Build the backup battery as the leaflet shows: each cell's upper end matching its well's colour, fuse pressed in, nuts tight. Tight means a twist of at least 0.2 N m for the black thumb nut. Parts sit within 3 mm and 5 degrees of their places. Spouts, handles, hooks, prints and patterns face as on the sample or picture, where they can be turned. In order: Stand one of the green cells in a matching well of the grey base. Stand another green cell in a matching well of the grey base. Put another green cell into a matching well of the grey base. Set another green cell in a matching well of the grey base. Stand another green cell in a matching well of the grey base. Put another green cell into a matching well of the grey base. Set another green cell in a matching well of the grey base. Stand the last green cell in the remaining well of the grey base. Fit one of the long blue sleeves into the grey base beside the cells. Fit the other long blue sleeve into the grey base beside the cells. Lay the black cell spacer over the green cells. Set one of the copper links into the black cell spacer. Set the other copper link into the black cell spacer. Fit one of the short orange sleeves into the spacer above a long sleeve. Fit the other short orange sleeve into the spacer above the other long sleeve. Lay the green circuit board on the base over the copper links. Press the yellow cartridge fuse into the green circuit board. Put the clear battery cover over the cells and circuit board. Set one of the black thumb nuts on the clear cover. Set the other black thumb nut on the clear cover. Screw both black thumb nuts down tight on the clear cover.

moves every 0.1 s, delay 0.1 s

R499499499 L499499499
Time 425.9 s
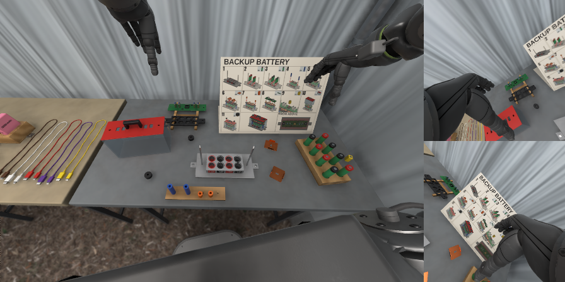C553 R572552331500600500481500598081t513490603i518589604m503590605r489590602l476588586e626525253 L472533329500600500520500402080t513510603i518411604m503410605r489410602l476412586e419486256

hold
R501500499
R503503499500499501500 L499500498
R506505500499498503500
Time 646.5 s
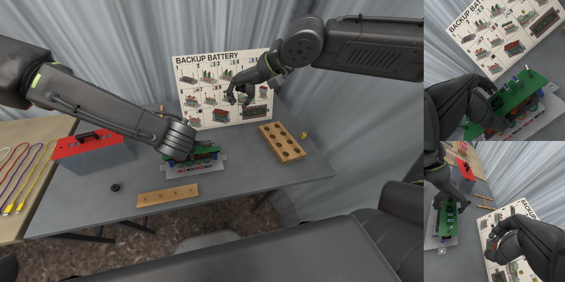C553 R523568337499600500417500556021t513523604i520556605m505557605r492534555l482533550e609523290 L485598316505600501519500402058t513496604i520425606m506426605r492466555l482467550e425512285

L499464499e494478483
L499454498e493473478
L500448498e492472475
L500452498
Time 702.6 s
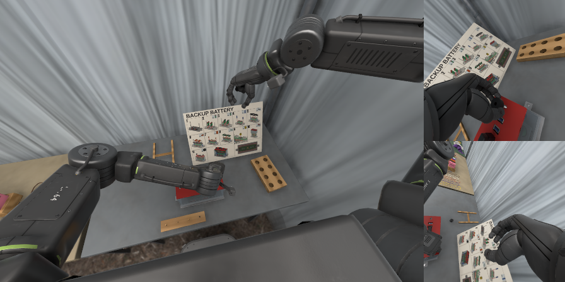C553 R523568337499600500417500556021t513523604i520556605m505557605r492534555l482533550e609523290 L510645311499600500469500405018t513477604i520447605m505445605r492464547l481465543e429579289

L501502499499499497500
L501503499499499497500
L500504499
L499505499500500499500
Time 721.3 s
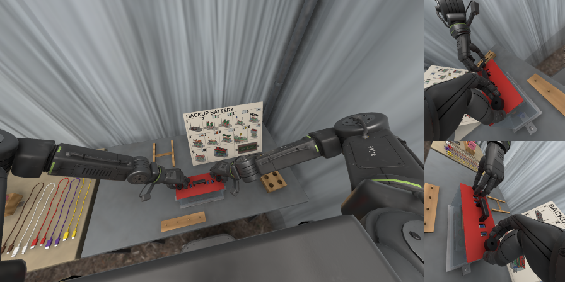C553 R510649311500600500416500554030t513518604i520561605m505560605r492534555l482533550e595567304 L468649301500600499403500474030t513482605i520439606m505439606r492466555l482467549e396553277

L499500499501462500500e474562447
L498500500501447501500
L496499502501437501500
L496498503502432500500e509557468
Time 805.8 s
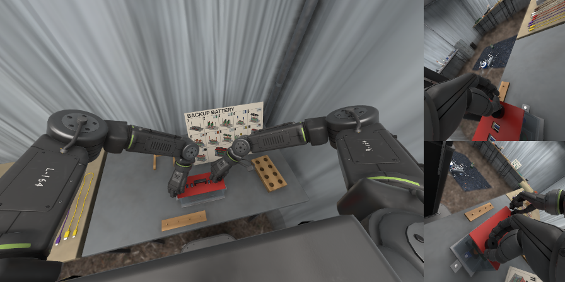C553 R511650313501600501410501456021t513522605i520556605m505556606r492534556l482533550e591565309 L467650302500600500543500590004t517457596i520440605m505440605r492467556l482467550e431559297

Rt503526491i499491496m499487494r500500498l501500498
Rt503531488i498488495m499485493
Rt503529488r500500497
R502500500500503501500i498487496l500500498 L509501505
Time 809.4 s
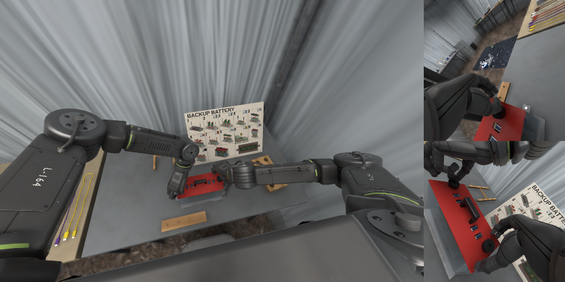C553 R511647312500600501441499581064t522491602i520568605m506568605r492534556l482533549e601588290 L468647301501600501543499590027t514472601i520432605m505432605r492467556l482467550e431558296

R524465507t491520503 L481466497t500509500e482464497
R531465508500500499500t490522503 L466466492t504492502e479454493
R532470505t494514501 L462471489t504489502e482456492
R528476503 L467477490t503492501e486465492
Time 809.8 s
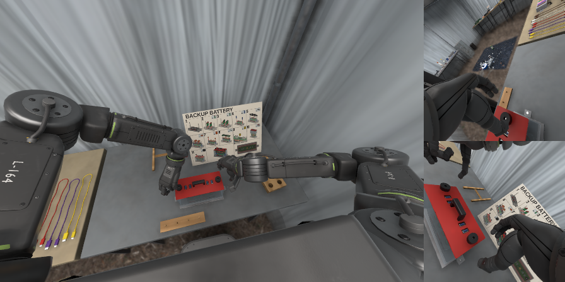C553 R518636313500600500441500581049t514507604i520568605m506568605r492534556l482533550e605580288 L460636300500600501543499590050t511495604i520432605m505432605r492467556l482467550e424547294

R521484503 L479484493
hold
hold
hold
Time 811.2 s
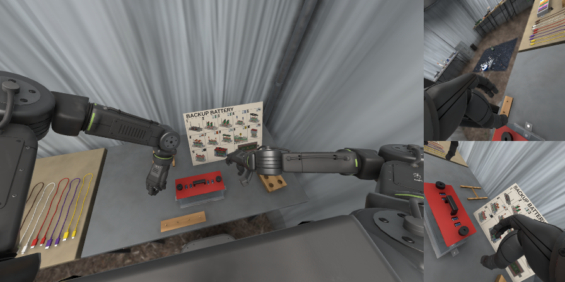C553 R525631315500600500441500581045t513510604i520568605m506568605r492534556l482533550e613573285 L454631298500600501543499590044t513489604i520432605m505432605r492467556l482467550e420537292

R497499497 L498500499
hold
hold
R499499499
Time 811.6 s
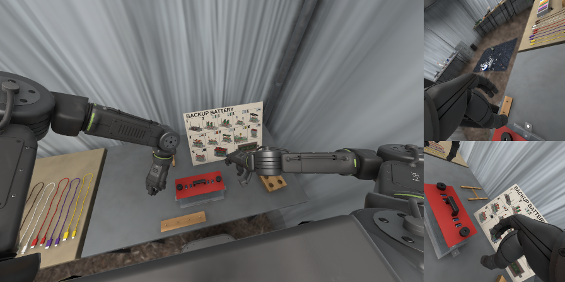C553 R524631314500600500441500581045t513510604i520568605m506568605r492534556l482533550e612573285 L453631298500600501543499590044t513489604i520432605m505432605r492467556l482467550e420537292

hold
hold
hold
hold
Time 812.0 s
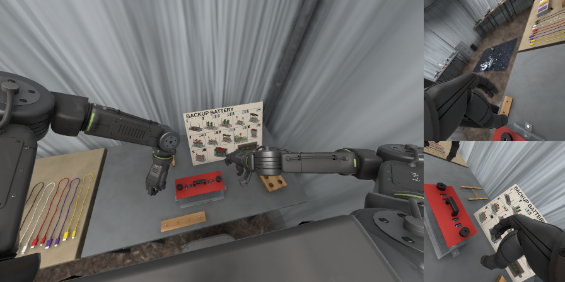C553 R524631315500600500441500581045t513510604i520568605m506568605r492534556l482533550e612573285 L453631298500600501543499590044t513489604i520432605m505432605r492467556l482467550e420537292

hold
hold
hold
hold
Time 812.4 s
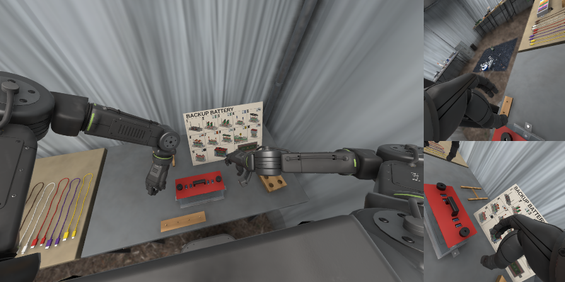C553 R524631315500600500441500581045t513510604i520568605m506568605r492534556l482533550e612573285 L453631298500600501543499590044t513489604i520432605m505432605r492467556l482467550e420537292

done
